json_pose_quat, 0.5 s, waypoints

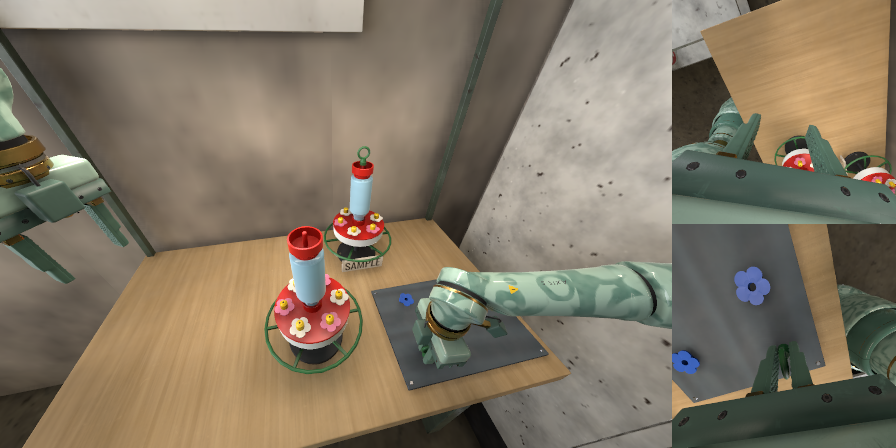R 369 -195 29, 0 0 -100, -100 -9 0, 15. L 379 339 316, 1 0 -100, 95 -32 1, 60. Base. Head 0 38. Camera 160 0 541, 79 0 -61, 0 -100 0
{"right": {"position": [0.369, -0.195, 0.029], "rotation": [0.001, -0.737, 0.676, 0.001], "gripper": 0.015}, "left": {"position": [0.379, 0.339, 0.316], "rotation": [0.004, 0.811, 0.585, 0.004], "gripper": 0.060}, "base": [0.000, 0.000, 0.000], "head": [0.000, 0.661]}

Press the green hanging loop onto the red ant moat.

{"right": {"position": [0.386, -0.112, 0.194], "rotation": [0.001, -0.752, 0.659, 0.002], "gripper": 0.000}, "left": {"position": [0.379, 0.340, 0.316]}, "head": [-0.003, 0.661]}
